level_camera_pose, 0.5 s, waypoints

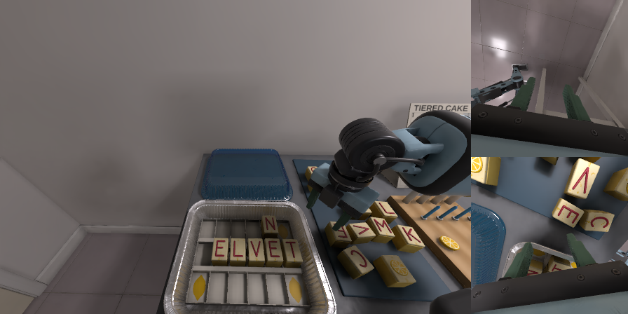R 220 354 219, 0 100 0, 57 0 -82, 61. L -415 295 59, 0 100 1, 1 -1 100, 50. Base. Head -10 38. Camera 454, 0 62 78, 100 0 0
R555589305500600500557500418061 L396574265500600501501499600050 B500500500 E500500

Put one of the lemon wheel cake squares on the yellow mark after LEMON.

R583590315500600500596500472061
